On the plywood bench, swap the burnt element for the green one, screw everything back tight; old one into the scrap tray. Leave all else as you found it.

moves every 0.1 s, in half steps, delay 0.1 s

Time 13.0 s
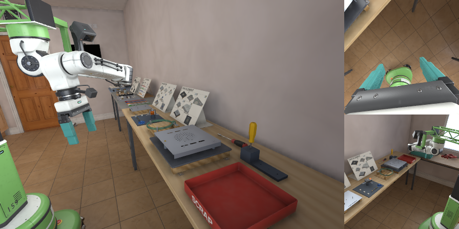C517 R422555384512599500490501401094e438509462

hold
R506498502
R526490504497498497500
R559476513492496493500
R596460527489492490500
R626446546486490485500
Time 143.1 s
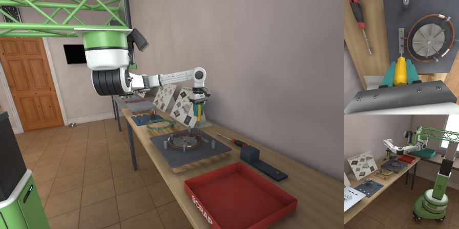C517 R534574488499600502407500464026e453524499

R500500500500618500500
R498498499500618500500e495484503
R498500499500618500500e496498501
R500498500500620500500
R500500500500620500500
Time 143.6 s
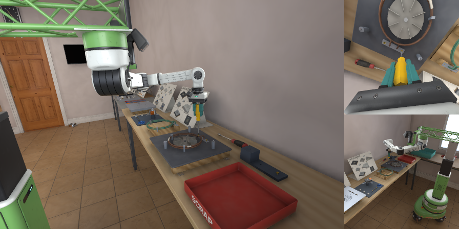C517 R534574488501600501418500557026e452522499

R500498500502618501500
R498500499502618501500
R501500498500620500500
R500500500500620500500
R500498500500618500500
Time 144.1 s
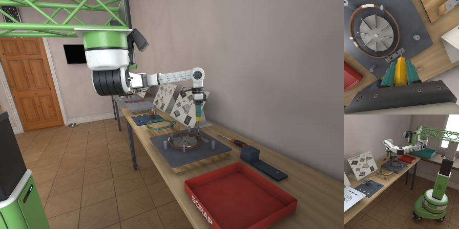C517 R534574488502600499525500597026e451522499

R498498499502618501500
R500500500502618501500
R500500500500620500500
R500498500500620500500
R500498500500618500500
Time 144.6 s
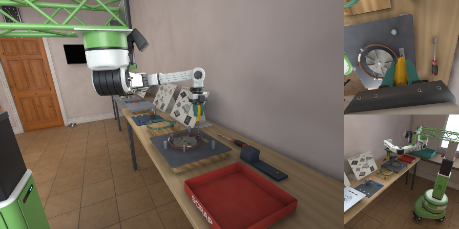C517 R534574488501600498595500533026e452522499

R500500500500618500500
R500500500500620500500
R498498499500620500500
R500500500500610500500
R500506500500564500500
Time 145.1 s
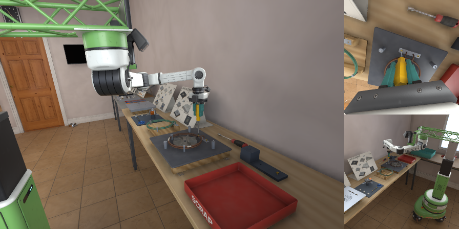C517 R534574488499600499573500431026e453521499

R500510500500508500500
R498506499500446500500
R498502499500402500500
R500502500500382500500
R500502500500378500500e494516498
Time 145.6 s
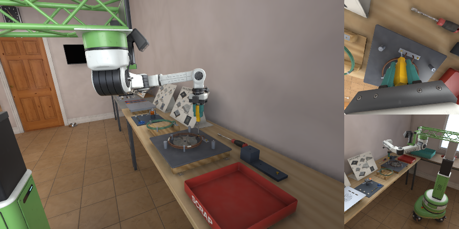C517 R534576488499600498590500456026e453523499

R500502500500378500500
R498502499500378500500e494514498
R498502499500376500500
R500502500500376500500e499514497
R500502500498378499500
